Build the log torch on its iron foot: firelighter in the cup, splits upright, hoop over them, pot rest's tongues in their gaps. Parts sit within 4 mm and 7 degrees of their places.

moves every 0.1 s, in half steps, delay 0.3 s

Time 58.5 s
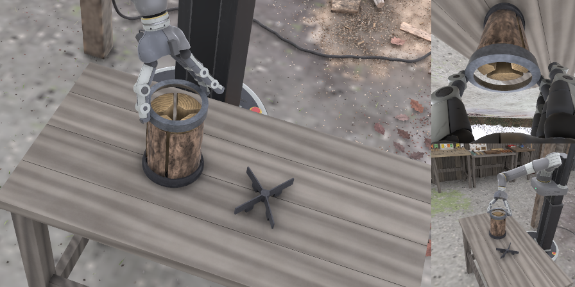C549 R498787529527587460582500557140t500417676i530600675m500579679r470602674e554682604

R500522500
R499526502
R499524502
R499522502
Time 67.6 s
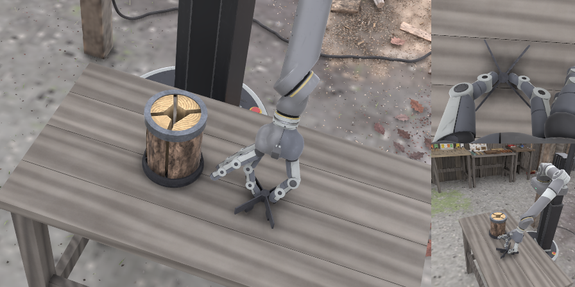C549 R555832501485588456405500532020t500477676i530625657m500520678r470625657e574710609

R500434500i500492506m500461478r500492506
R499404502498506499500i500492506r500492506
R496388502500510500500i500492505r500492505
R495380504500514500500i500492505r500492505
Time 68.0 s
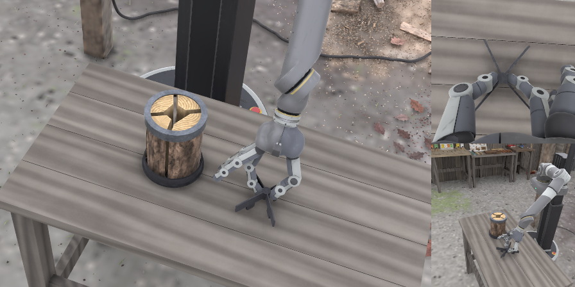C549 R555828501485588456405500532015t500479675i530616664m500517677r470616664e574708610

R490380506500516500500i500492505r500492505
R478388511501516503500i500492505r500492505
R466402515501516503500i500492504
R447422525500516500500
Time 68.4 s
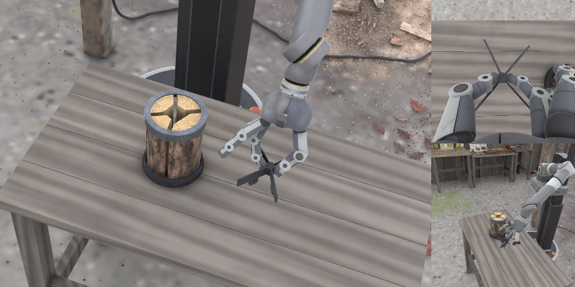C549 R554804502482588457408501540015t500479675i530606670m500517677r470606671e576696617

R426438537500516500500
R410454546502518501500i500497501
R400464551502518501500
R396474554500518500500
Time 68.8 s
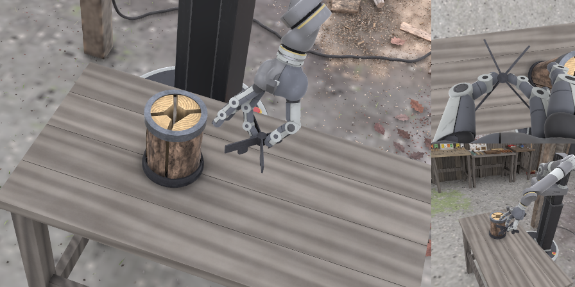C549 R545784506477588459414501550015t500479675i530597675m500517677r470600675e576685624

R396480554499518502500
R394490553501516503500
R401504550502512501500
R418516539
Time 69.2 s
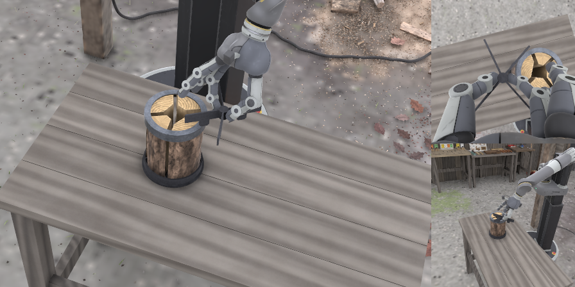C549 R522777518472588463421501561015t500479675i530595676m500517677r470600675e572675628

R444524530500504500500
R470520517
R486510508
hold
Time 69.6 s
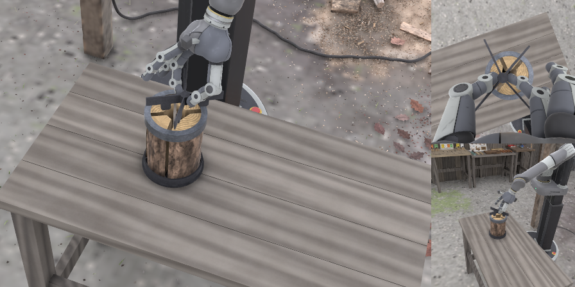C549 R502779527469588465426501567015t500479675i530595676m500517677r470600675e565667626

hold
hold
hold
R500508500502498504500
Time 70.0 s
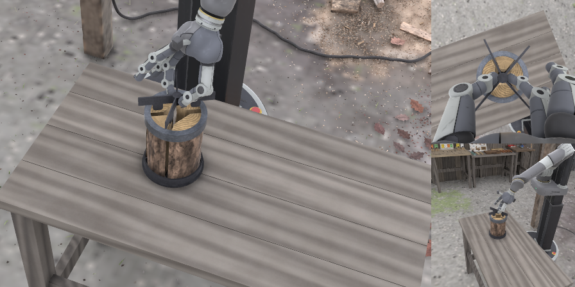C549 R499782529469588465426501568015t500479675i530595676m500517677r470600675e562666625

R499516502504498505500
R502522501
R500524500
R499526502
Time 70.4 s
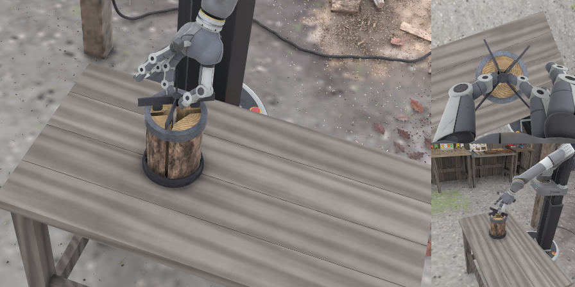C549 R499783529467588466426498567015t500479675i530595676m500517677r470600675e563668624

R499524502
R502514501
hold
R499500502
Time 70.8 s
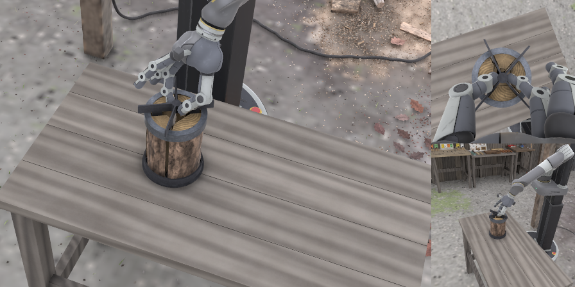C549 R499788529467588467426497567015t500479675i530595676m500517677r470600675e564671622

hold
R500502500t500519492m500469485
R500502500t500507498m500489496
Rt500499500m500501500
Rt500498500m500502500
Rt500497500m500502500
Rt500496500m500503500
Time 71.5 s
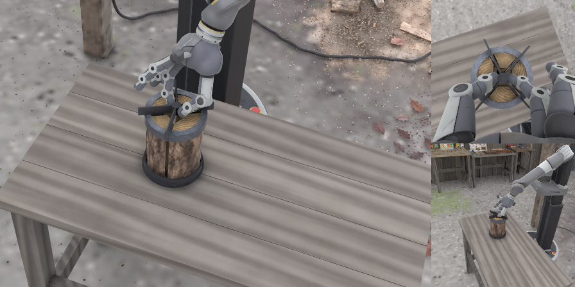C549 R499790529467588466426498567017t500478675i530595676m500518678r470600675e564671621

Rt500486501i500514493m500514500r500512493
Rt500481501i500517491m500516500r500515491
Rt500480500i500517490m500512500r500513491
Rt500484500i500516489r500509493
